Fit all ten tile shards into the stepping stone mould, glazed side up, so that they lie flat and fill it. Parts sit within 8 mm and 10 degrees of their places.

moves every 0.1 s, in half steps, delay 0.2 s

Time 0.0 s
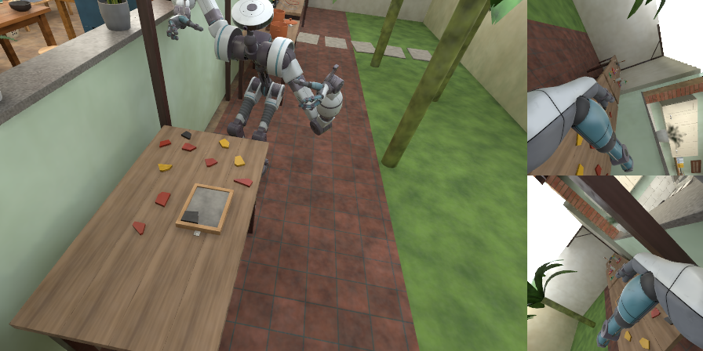C543 R419618628570513430429503430119t521486652i530630654m506630655e396575790 L558651557403487481485474595119t521513652i530370654m506370654e621752650

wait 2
B501503500
B503506499
B504508498
B505511498
B506514498
B508516497
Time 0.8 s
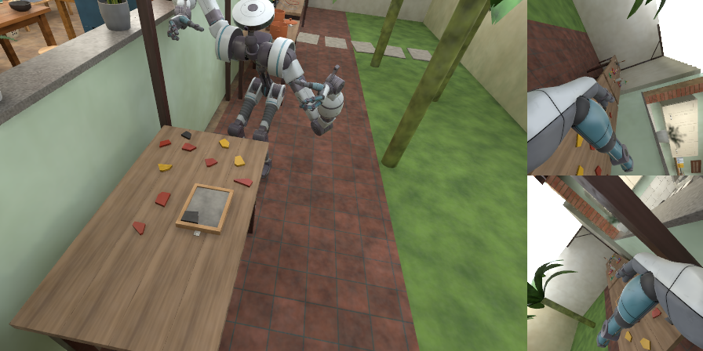C543 R421618625570513430429503430119t521486652i530630654m506630655e399575788 L560651555403487481485474595119t521513652i530370654m506370654e623752647

B509518497
B510521497
B511524496
B512526495
B513528495
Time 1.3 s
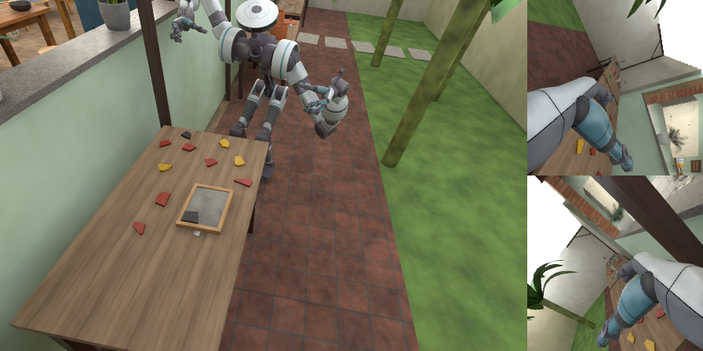C543 R426618618569513429428503431119t521486652i530630654m506630655e406575781 L564651546403487482486474596119t521513652i530370654m506370654e629752637

B514530495
B515532495
B516533494
B517535494
B518537494
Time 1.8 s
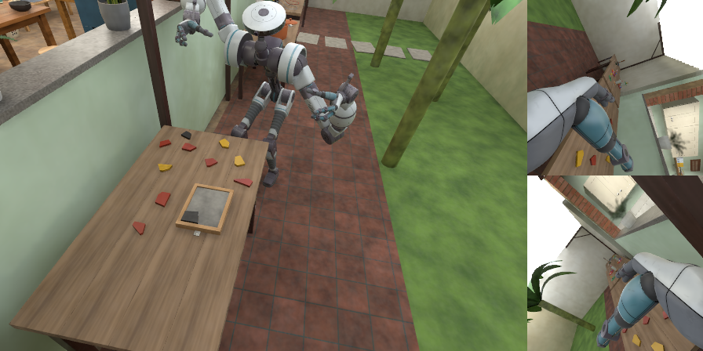C543 R435618606568513427427503432119t521486652i530630654m506630655e418575769 L572651531402487484488474596119t521513652i530370654m506370654e638752621

B518538494
B518539493
B519540493
B520541493
B520541493
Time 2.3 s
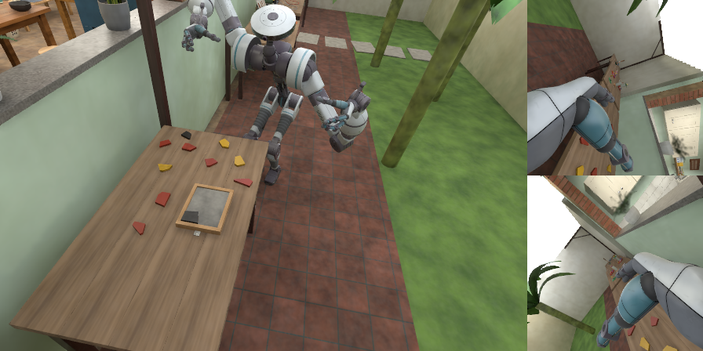C543 R446618591566513426425503434119t521486652i530630654m506630655e433575755 L581651513402487486490474596119t521513652i530370654m506370654e649752602

B520542493
B520542493
B520542493
B520542493
B520542493
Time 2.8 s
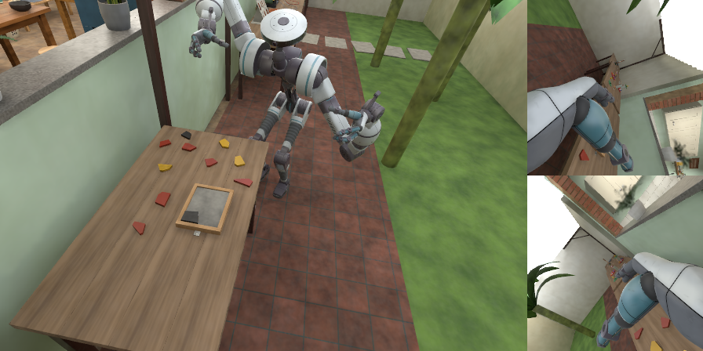C543 R457618574564513424423503436119t521486652i530630654m506630655e448575738 L590651493402487489492474596119t521513652i530370654m506370654e660752580

B519541493
B519540493
B519540493
B518539494
B518537494
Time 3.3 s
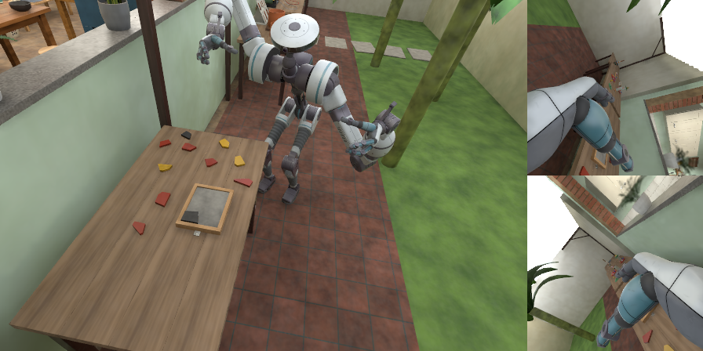C543 R468618558562513423422503438119t521486652i530630654m506630655e463575722 L599651473401487491495474596119t521513652i530370654m506370654e671752558

B517536494
B517535494
B515533494
B515531495
B514529495
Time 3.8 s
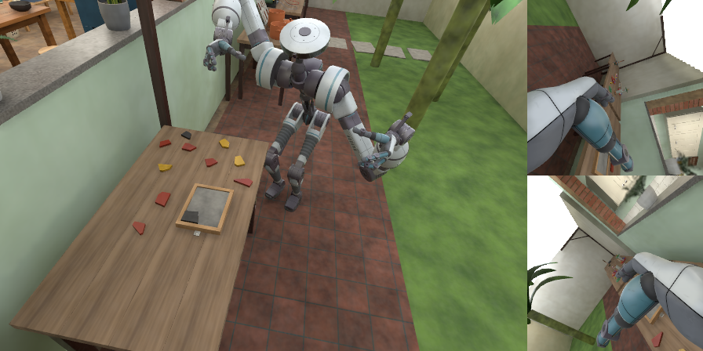C543 R477618543560513421420503439119t521486652i530630654m506630655e475575707 L606651455401487493497474596119t521513652i530370654m506370654e680752539

B513527496
B511525496
B510523496
B510520496
B509517497
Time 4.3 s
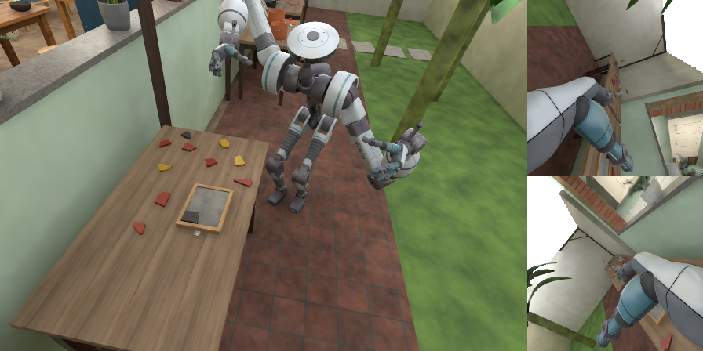C543 R484618532559513420420503441119t521486652i530630654m506630655e485575696 L611651442401487495499474597119t521513652i530370654m506370654e686752525

B507515498
B506513498
B505510498
B503507499
B502504499
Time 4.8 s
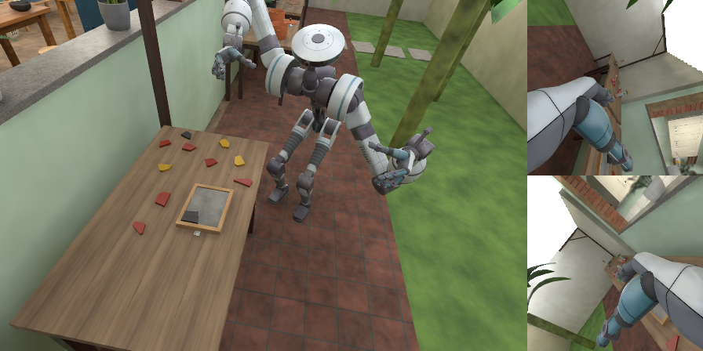C543 R487618526558513420419503441119t521486652i530630654m506630655e489575690 L614651435401487496499474597119t521513652i530370654m506370654e690752517

hold
B501502499
B502503498
B503506495
B505508493
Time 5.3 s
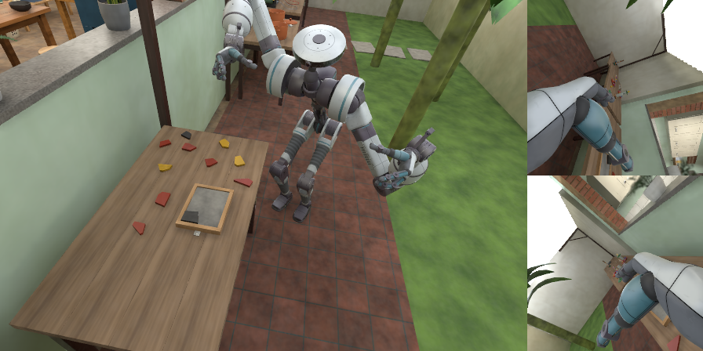C543 R487618525558513420419503442119t521486652i530630654m506630655e490575689 L613651434401487496500474597119t521513652i530370654m506370654e690752515

B506511492
B508513490
B509515488
B511517486
B512519484
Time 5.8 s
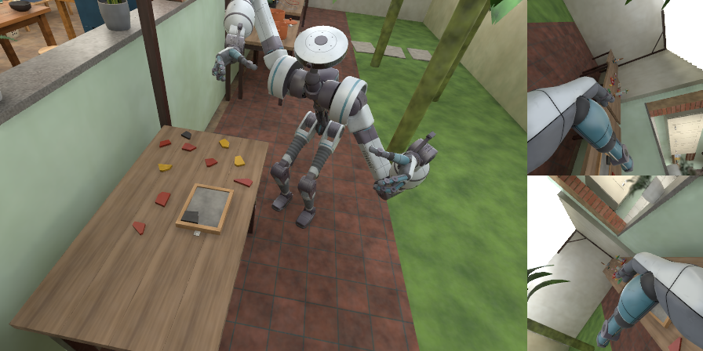C543 R487618523555513418417503444119t521486652i530630654m506630655e495575686 L610651427401487499503474597119t521513652i530370654m506370654e689752506

B514522483
B515524481
B516525480
B517527478
B518529477
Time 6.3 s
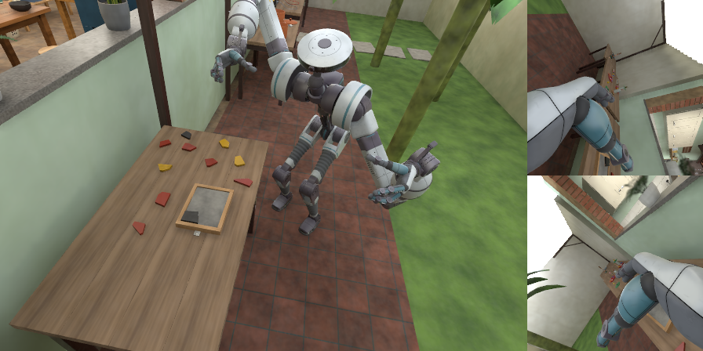C543 R486618517550513414414503450119t521486652i530630654m506630655e505575680 L603651414401487506509474596119t521513652i530370654m506370654e687752488

B519530475
B520531474
B521533473
B522535472
B523536470
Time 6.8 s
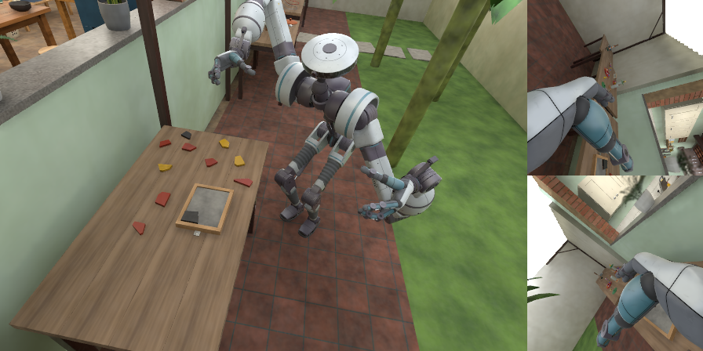C543 R484618511542513410409503458119t521486652i530630654m506630655e517575671 L591651398402487515518474595119t521513652i530370654m506370654e681752463

B524537469
B525538469
B525539469
B525540468
B526541467
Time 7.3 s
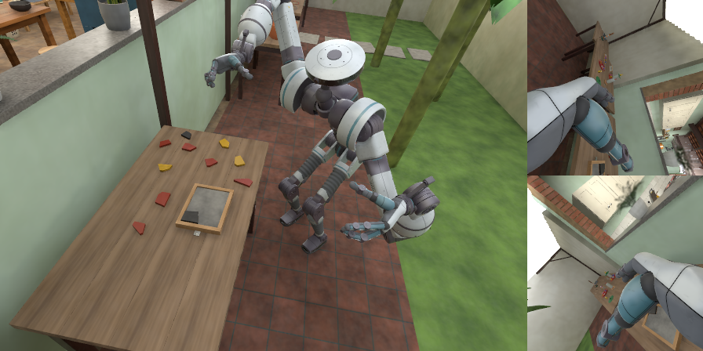C543 R480618503532513406405503468119t521486652i530630654m506630655e531575659 L574651379404487525528474592119t521513652i530370654m506370654e671752434

B526541466
B527541466
B527542466
B527542466
B527542465
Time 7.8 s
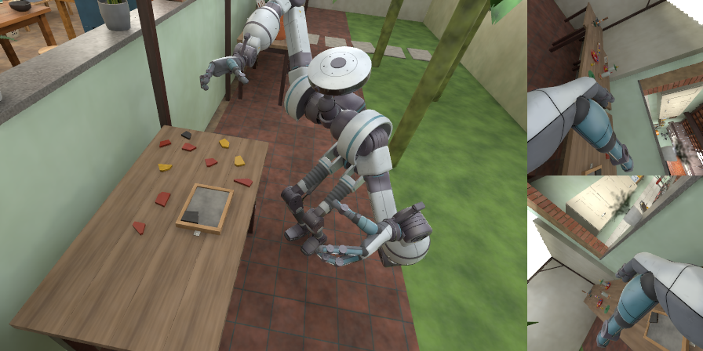C543 R476618495521513403402503480119t521486652i530630654m506630655e545575643 L554651360408487537539474588119t521513652i530370654m506370654e657752403

B527541466
B527541466
B526541467
B526541466
B526540467
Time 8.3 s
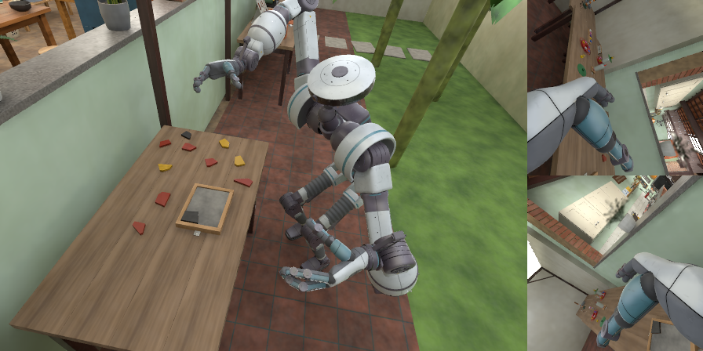C543 R470618487508513401400503492119t521486652i530630654m506630655e557575626 L531651344413487548549474583119t521513652i530370654m506370654e639752374

B525539468
B525539469
B524538469
B523536470
B522535472
